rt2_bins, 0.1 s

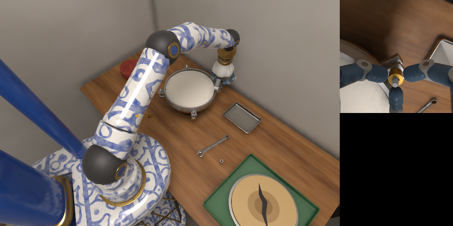R 573 302 882, -2 0 -100, 25 -97 -1, 22, tips 0 -20 131, 17 8 132, -16 9 131. Base. Camera 191 -252 1642, 13 54 -83, 94 -33 -7

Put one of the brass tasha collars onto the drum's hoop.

0 128 128 134 127 128 128 211 128 128 128 128 128 128 128 128 128 128 128 128
